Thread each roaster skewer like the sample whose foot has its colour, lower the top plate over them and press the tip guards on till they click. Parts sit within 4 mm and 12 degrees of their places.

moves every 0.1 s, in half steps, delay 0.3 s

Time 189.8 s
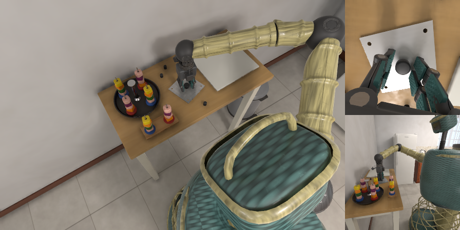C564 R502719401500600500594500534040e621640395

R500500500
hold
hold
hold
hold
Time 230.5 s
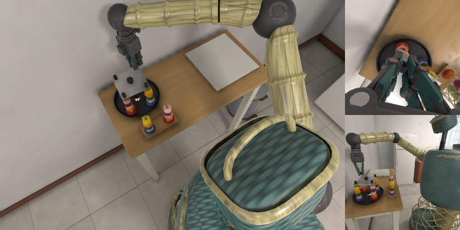C564 R447680404501600500575500434011e565611384

hold
R500502500
R501504501
R501508501
R500510500
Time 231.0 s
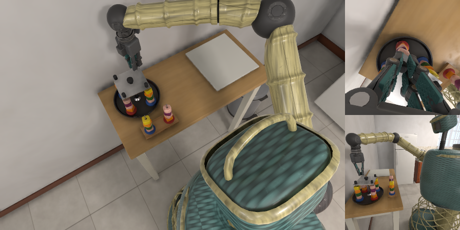C564 R446680403500600500575500434011e565611384

R499510499
R500510500
R500512500
R500512500
R500510500
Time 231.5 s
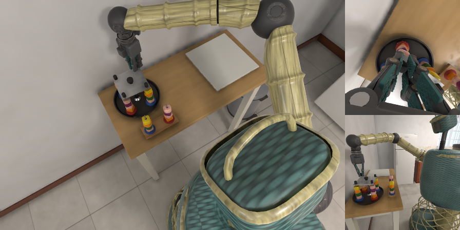C564 R446682404500600500576500434011e565612384

R500510500
R500512500
R500512500
R500516500
R500522500
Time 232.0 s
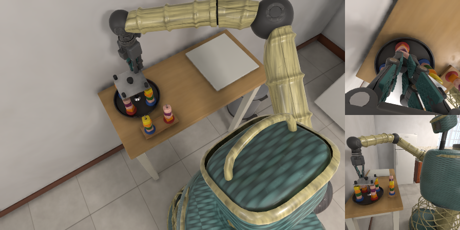C564 R446685404500600500575500434011e564613385

R499526501
R499530501
R497502503500500500500
R499502501
R499502501500500500500
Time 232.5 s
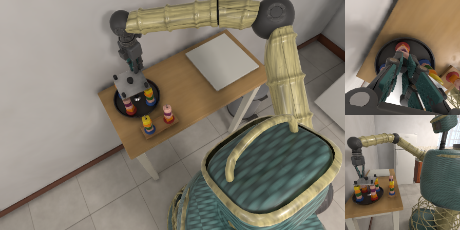C564 R446685404500600500575501434011e565612385

hold
hold
hold
R500500500
hold
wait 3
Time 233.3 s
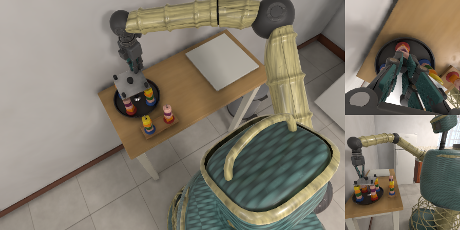C564 R446685404500600500575501434011e565612384

R500500500500500500510
hold
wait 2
R499490499
R499472499
R503446497499500499540
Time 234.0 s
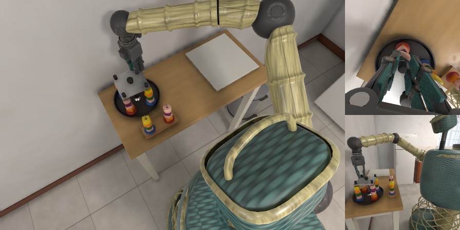C564 R447685404499600500576501434021e565612384

R510420490499500499540e510470481
R524410478500500500540e525462480
R542418462500500500540e545456479
R557436449500500500518e560458480
R562458444e566466483
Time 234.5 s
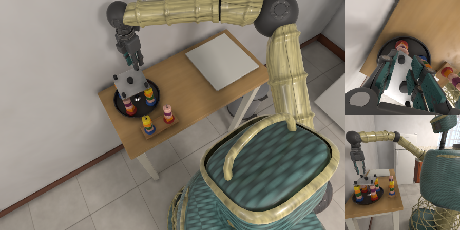C564 R447674403500600500575500434039e566607381

R558476448e561474486
R543488461e542484491
R525496477
R510500490
hold
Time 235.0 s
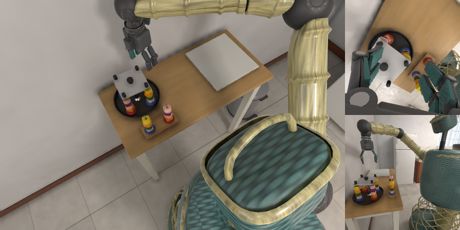C564 R462659390499600500575501434080e582597376

hold
hold
hold
hold
hold
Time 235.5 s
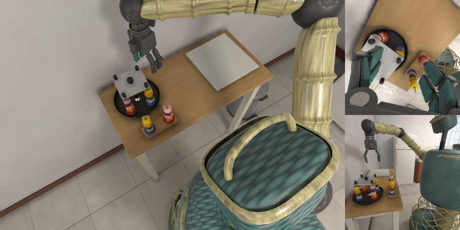C564 R465658387500600500575500434080e585596375

hold
hold
hold
hold
hold
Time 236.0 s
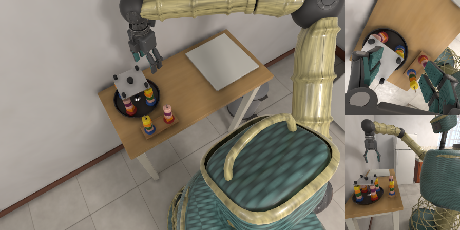C564 R465658387500600500575500434080e585596375

done
